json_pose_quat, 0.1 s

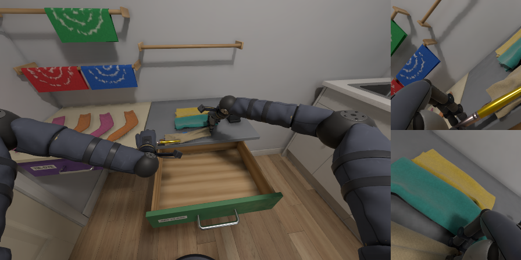R 686 -81 821, -1 8 -100, 99 16 0, 0, tips 15 39 125, 24 50 125, 6 47 125, -10 42 58, -22 41 52. L 565 198 834, 54 25 -80, -79 -17 -59, 5, tips 14 -36 125, 24 -56 126, 6 -56 126, -10 -43 56, -22 -42 51. Base. Head 0 39. Camera 136 0 1255, 78 0 -63, 0 -100 0
{"right": {"position": [0.686, -0.081, 0.821], "rotation": [0.031, -0.648, -0.760, -0.029], "gripper": 0.000, "thumb": [0.015, 0.039, 0.125], "index": [0.024, 0.050, 0.125], "middle": [0.006, 0.047, 0.125], "ring": [-0.010, 0.042, 0.058], "little": [-0.022, 0.041, 0.052]}, "left": {"position": [0.565, 0.198, 0.834], "rotation": [0.279, -0.752, 0.579, -0.146], "gripper": 0.005, "thumb": [0.014, -0.036, 0.125], "index": [0.024, -0.056, 0.126], "middle": [0.006, -0.056, 0.126], "ring": [-0.010, -0.043, 0.056], "little": [-0.022, -0.042, 0.051]}, "base": [0.000, 0.000, 0.000], "head": [-0.001, 0.681]}

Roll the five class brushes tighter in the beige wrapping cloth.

{"right": {"position": [0.686, -0.085, 0.821], "rotation": [0.031, -0.650, -0.759, -0.028], "thumb": [0.016, 0.047, 0.122], "index": [0.023, 0.045, 0.124], "middle": [0.006, 0.045, 0.124], "ring": [-0.010, 0.042, 0.057]}, "left": {"position": [0.566, 0.207, 0.835], "rotation": [0.270, -0.751, 0.586, -0.138], "gripper": 0.000, "thumb": [0.017, -0.053, 0.120], "index": [0.022, -0.047, 0.123], "middle": [0.006, -0.049, 0.123]}}
